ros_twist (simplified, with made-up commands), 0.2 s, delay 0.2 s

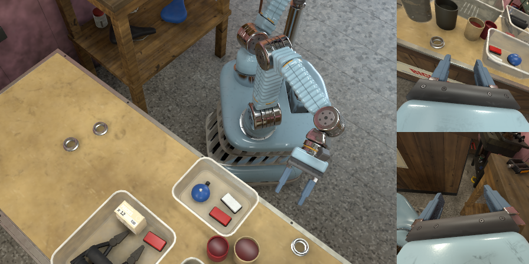R 340 -271 937, 70 56 -44, 71 -59 38, 94. L 90 656 980, 51 72 -47, 84 -53 10, 56. Camera 345 1036 1961, -2 -51 -86, -100 4 -1

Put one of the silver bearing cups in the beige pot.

right_twist: {linear: {x: 0.000, y: 0.002, z: 0.000}, angular: {x: 0.00, y: 0.00, z: 0.00}}
right_gripper: {position: 0.094}
left_twist: {linear: {x: -0.034, y: 0.169, z: 0.014}, angular: {x: 0.03, y: 0.13, z: 0.38}}
left_gripper: {position: 0.056}
